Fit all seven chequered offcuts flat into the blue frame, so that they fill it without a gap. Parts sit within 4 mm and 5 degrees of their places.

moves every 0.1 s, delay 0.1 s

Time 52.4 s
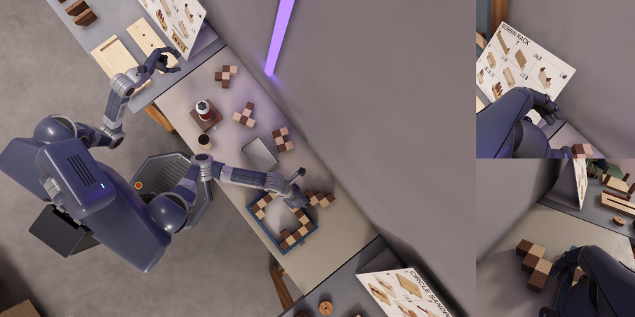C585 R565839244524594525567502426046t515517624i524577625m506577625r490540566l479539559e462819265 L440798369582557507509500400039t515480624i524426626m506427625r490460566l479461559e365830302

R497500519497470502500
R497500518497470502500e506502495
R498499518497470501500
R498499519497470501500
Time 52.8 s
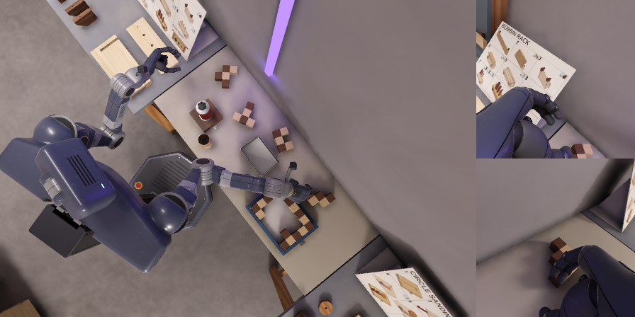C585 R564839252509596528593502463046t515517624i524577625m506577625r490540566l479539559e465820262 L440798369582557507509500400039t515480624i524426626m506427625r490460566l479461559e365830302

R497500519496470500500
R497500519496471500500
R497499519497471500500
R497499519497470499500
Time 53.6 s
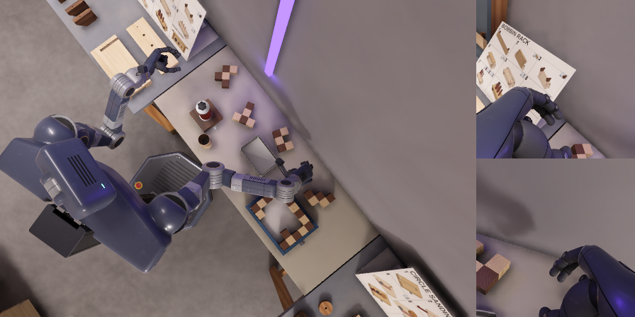C585 R561840269490598515587501549046t515517624i524577625m506577625r490540566l479539559e476817260 L440798369582557507509500400039t515480624i524426626m506427625r490460566l479461559e365830302

R496499520497470497500
R496499520498471497500
R496499519499471497500
R496500519499471496500
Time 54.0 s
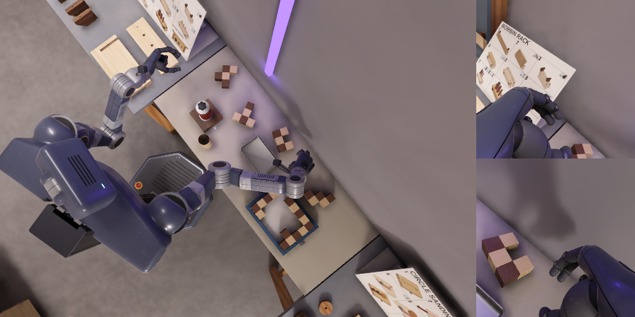C585 R560840278489599506557501582046t515517624i524577625m506577625r490540566l479539559e483813259 L440798369582557507509500400039t515480624i524426626m506427625r490460566l479461559e365830302

R495500519499471496500
R495499519499470496500
R496499519500470496500
R496499519500471496500
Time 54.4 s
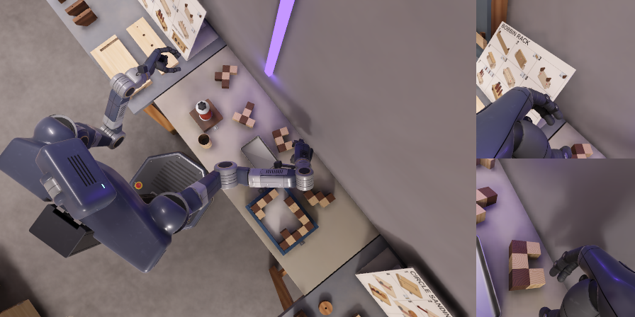C585 R558840286494600500515501599046t515517624i524577625m506577625r490540566l479539559e489809259 L440798369582557507509500400039t515480624i524426626m506427625r490460566l479461559e365830302

R495501517501473496500
R496503515501476497500
R497507511501482498500
R497511507501488498500
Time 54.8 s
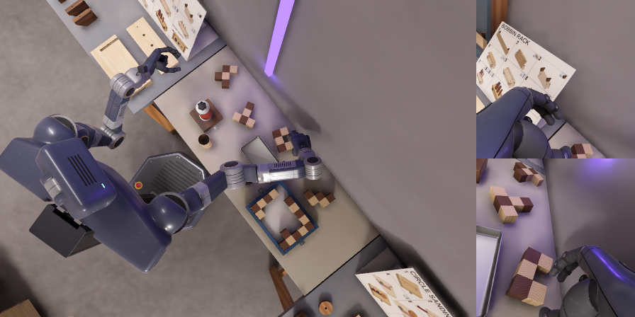C585 R557841293499600499477500597046t515517624i524577625m506577625r490540566l479539559e495803259 L440798369582557507509500400039t515480624i524426626m506427625r490460566l479461559e365830302

R497511504501493499500
R499505502
hold
R499499499
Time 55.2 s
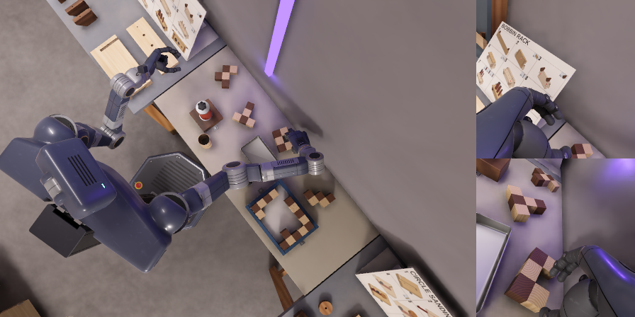C585 R557845295500600500468500595046t515517624i524577625m506577625r490540566l479539559e496803258 L440798368582557507509500400039t515480624i524426626m506427625r490460566l479461559e365830302

hold
R499502500
R500508500
R500514500
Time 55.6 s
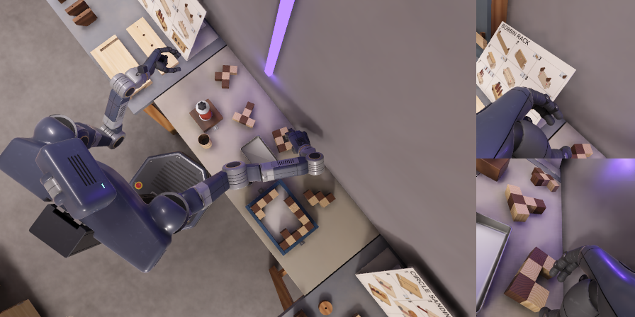C585 R557846295500600500468499595046t515517624i524577625m506577625r490540566l479539559e496803258 L440798368582557507509500400039t515480624i524426626m506427625r490460566l479461559e365830302

R499518500
R499517499
R499513499
R499508500
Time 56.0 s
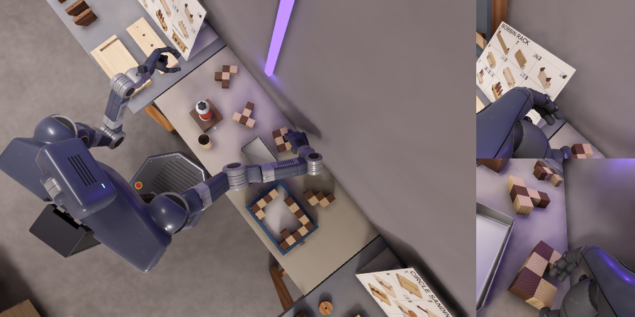C585 R558854295500600500468500595046t515517624i524577625m506577625r490540566l479539559e496804257 L440798369582557507509500400039t515480624i524426626m506427625r490460566l479461559e365830302

R498503500
hold
hold
Rt500505500i500495500m500495500
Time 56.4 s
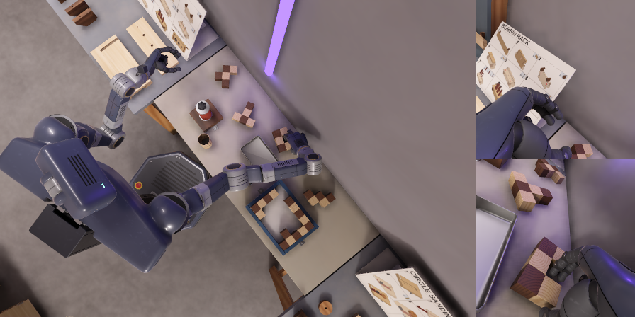C585 R558855295500600500468500595046t515517624i524577625m506577625r490540566l479539559e496804256 L440798369582557507509500400039t515480624i524426626m506427625r490460566l479461559e365830302

hold
Rt500505500i500495500m500495500
Rt500504500i500495500m500495500
Rt500504500i500495500m500495500
